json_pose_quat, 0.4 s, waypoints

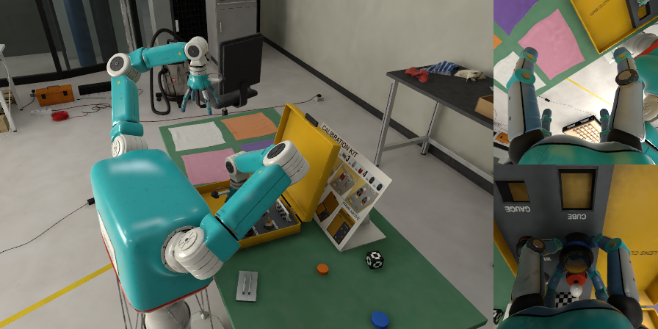R 335 27 58, 0 0 -100, 82 57 0, 42, tips 0 -28 123, 29 0 123, 0 28 123, -27 0 123. L 350 334 357, 0 0 -100, 0 -100 0, 126, tips 0 73 123, 73 0 123, 0 -73 123, -73 0 123. Base. Camera -164 -861 952, 42 71 -56, 86 -52 -1
{"right": {"position": [0.335, 0.027, 0.058], "rotation": [0.002, 0.466, 0.885, 0.000], "gripper": 0.042, "thumb": [0.000, -0.028, 0.123], "index": [0.029, 0.000, 0.123], "middle": [0.000, 0.028, 0.123], "ring": [-0.027, 0.000, 0.123]}, "left": {"position": [0.350, 0.334, 0.357], "rotation": [0.000, 1.000, 0.000, -0.001], "gripper": 0.126, "thumb": [0.000, 0.073, 0.123], "index": [0.073, 0.000, 0.123], "middle": [0.000, -0.073, 0.123], "ring": [-0.073, 0.000, 0.123]}, "base": [0.000, 0.000, 0.000]}

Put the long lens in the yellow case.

{"right": {"position": [0.335, 0.027, 0.050], "gripper": 0.027, "thumb": [0.000, -0.015, 0.118], "index": [0.011, 0.000, 0.116], "middle": [0.003, 0.011, 0.117], "ring": [-0.012, 0.000, 0.116]}, "left": {"position": [0.349, 0.334, 0.358]}}
